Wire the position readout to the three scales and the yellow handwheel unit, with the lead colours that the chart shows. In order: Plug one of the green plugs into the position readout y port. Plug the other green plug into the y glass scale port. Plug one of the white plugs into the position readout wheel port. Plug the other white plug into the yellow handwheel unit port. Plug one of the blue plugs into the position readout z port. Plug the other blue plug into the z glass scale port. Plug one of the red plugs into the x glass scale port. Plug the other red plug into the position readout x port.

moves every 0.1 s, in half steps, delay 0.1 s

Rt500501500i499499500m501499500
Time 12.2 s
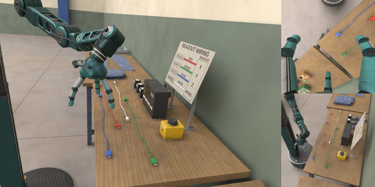C521 R458574422500600500586500551148t500416653i573542653m427542653e421524471

Rt500507501i492495501m508495501
Rt500526506i475485506m525485506
Rt500540507i473485505m527485505
Rt500540503i473485502m527485502
Rt500544495i477486499m523486499
Rt500545484i482489497m518489497
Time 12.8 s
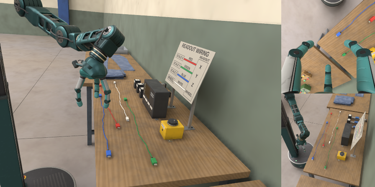C521 R458574422500600500586500551073t500461659i541524658m459524658e421524471

Rt500542476i486492495m514492495
Rt500537469
Rt500528470
Rt500520476
Rt500509483
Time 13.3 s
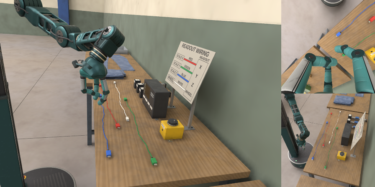C521 R458574422500600500586500551036t500524620i524514652m476514652e421524471

hold
hold
B504500500
B515500500
B531500500
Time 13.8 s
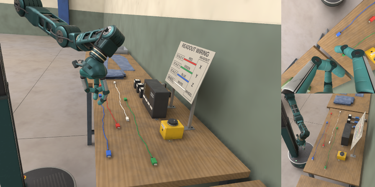C521 R459574422500600500586500551040t500530607i524514652m476514652e424524472

B545500501
B554500501
B558500501
B559500501
B555500501
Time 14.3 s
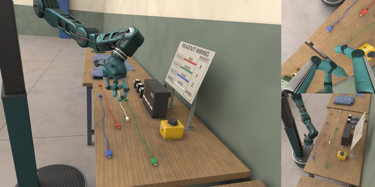C521 R480575434500600500586500551040t500530607i524514652m476514652e442524483

B546500501
B533500501
B518500501
R493498496 B508500496
B512500483
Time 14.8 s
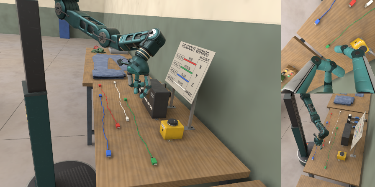C521 R499575447499600500586501552040t500530607i524514652m476514652e461524495

B526499465
R502500499 B540498449
R515504505 B549497439
B553497435
R508504503 B552497435
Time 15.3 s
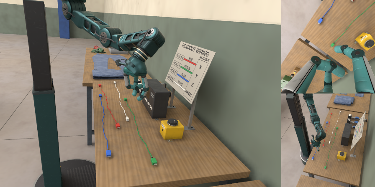C521 R498574435500600500593500537040t500529607i524514652m476514652e471524489

B546498442
B536498453
B523499469
R494496500 B510499487
R498496504
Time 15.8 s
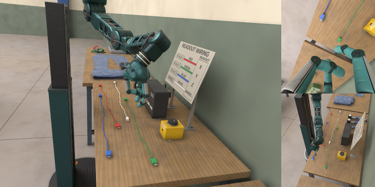C521 R497575424500600500598500520040t500530607i524514652m476514652e478524483

hold
hold
hold
hold
R504502500
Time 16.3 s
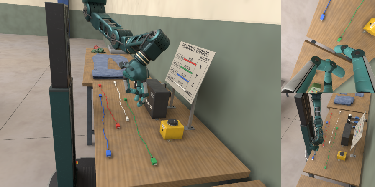C521 R497574425500600500598500521040t500530607i524514652m476514652e478524483

hold
hold
hold
B500500500 E502500
E518498
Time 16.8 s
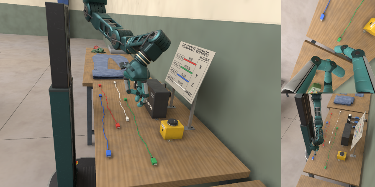C521 R497574425500600500598500521040t500529607i524514652m476514652e478524483

E542496
E562494
E563494
E545495
hold
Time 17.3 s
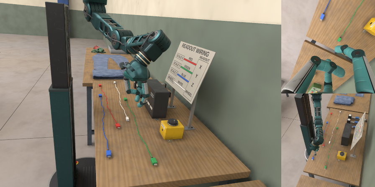C521 R497574425500600500598500521040t500529607i524514652m476514652e478524483

hold
hold
hold
hold
hold
R505504503501500496500
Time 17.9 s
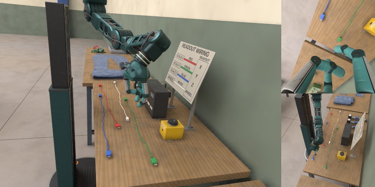C521 R497575425500600500598500521040t500530607i524514652m476514652e478524483

R511508505502500490500
R523516507504500480500
R533524509506502471500
R542534513507506461500
R548542517508512453500
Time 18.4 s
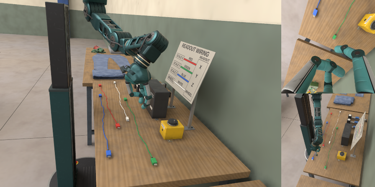C521 R504579427517598503597483519040t500530607i524514652m476514652e475530484

R545546518506522452500
R539544517504532456500
R530542515502540462500
R522540513499544467500
R516538512497550475500
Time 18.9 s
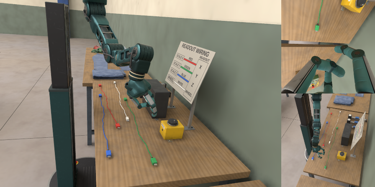C521 R515589430551586498586449497040t500529607i524514652m476514652e468543488

R514534511496552481500
R518530512497554487500
R520528511496554489500
R520526511495554493500
R518526510495556495500
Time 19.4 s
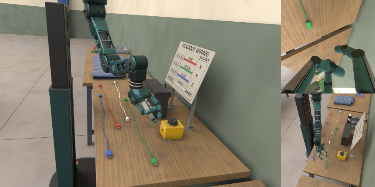C521 R519597433557576468566435463040t500529607i524514652m476514652e465558499

R519524508497556495500
R521522509497556497500
R521520509498554498500
R521520509498552498500
R517518506498546500500
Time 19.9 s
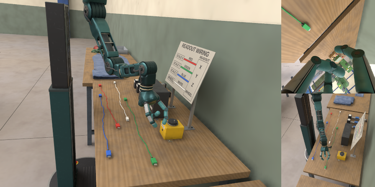C521 R525604434533573440535431436040t500530607i524514652m476514652e470562508

R513514505498536500500
R509508504500524500500
R505504503500516500500
hold
hold
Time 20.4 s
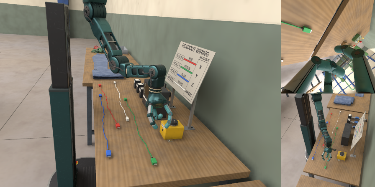C521 R527607435516572432517430430040t500529607i524514652m476514652e475560509

hold
R498504500
R500514500e500514500
R500528500e500530500
R500540500e500540500
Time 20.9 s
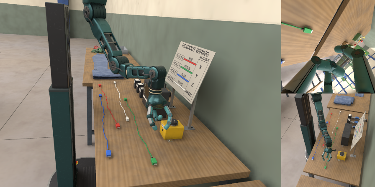C521 R527610435516572432517431430040t500529607i524514652m476514652e474562509

R500550500e500542500
R500552500e500542500
R500546500e500542500
R500538500e500542500
R500540500e500542500
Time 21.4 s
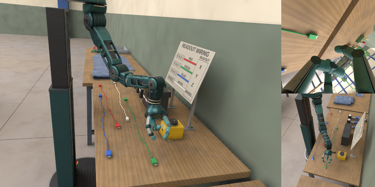C521 R527623435516572432517430430040t500529607i524514652m476514652e474574509

R500542500e500542500
R500540500e500542500
R500540500e500542500
R500542500e500542500
R500536502e500542500
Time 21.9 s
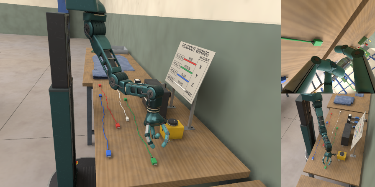C521 R527634435516572432517430430040t500530607i524514652m476514652e474585509

R500522502e500536500
hold
hold
hold
hold
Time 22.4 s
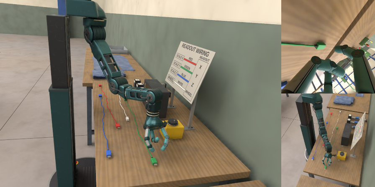C521 R527637435516572432517430430040t500529607i524514652m476514652e474590509

R497508497502500500500
R495518495504500501500
R490530492508500502500
R488540489510500502500
R490540492508500502500
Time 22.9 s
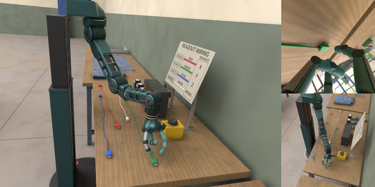C521 R525643434515575436518434427040t500529607i524514652m476514652e474588506

R495538497
R498530500502500500500
R500520500
R500510500
hold
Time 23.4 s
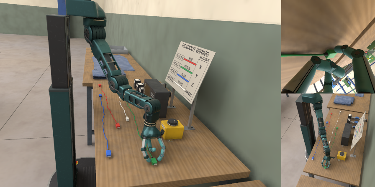C521 R524650433515577438518436426040t500530607i524514652m476514652e475586505

hold
hold
Ri491495500m509495500
Ri484491497m516491497
Ri484490496m516490496
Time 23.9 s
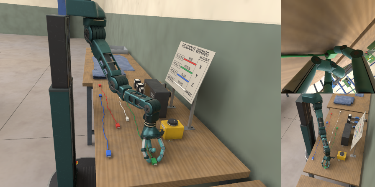C521 R524650433515577438518436425030t500530607i518510652m482510652e475586505

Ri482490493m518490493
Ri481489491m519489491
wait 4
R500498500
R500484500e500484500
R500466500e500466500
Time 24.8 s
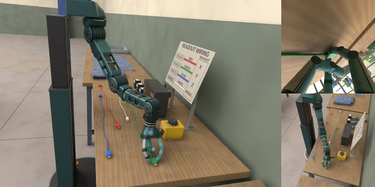C521 R524649433515577438518436425028t500530607i516509654m484509654e475585505

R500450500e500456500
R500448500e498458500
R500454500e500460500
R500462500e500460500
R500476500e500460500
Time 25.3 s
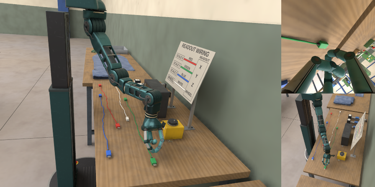C521 R524636433515577438518436425012t500530607i506503649m494503649e475574505

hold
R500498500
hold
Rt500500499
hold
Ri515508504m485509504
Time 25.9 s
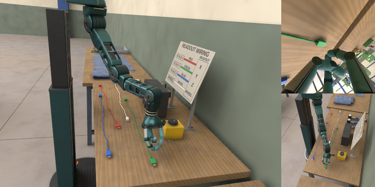C521 R524635433515577438518436425012t500529606i506503649m494503649e475571505

Ri516509503m484509503
Ri516509503m484509503
hold
hold
hold
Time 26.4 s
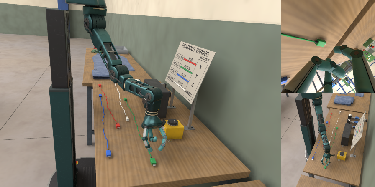C521 R524635433515577438518436425039t500529606i523513652m477513652e475571505

hold
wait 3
R500508500500502498500
R500520500500504498500
R498536498500506500500
R498546498500508500500
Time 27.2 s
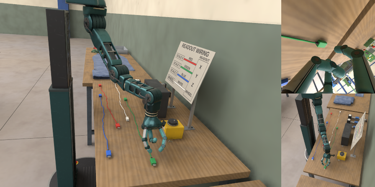C521 R524638433514577438516436425039t500529606i523513652m477514652e476570504

R500546500500506500500
R500542500
R500532500
R498520502e527440471
Re521454478
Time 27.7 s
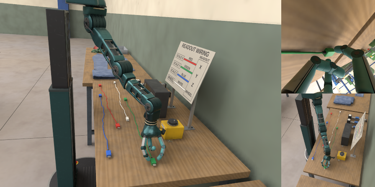C521 R524649433512577437514436425039t500529606i523513652m477514652e481559498

R500502502
hold
hold
hold
hold
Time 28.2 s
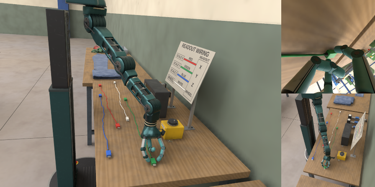C521 R524649433512577437514436425039t500529606i523513652m477514652e482557497

Ri487493500m513493500
Ri484491497m516491497
Ri483490495m517490495
Ri480489491m520489491
Ri480488490m520488490
R500502502500502500500
Ri480489489
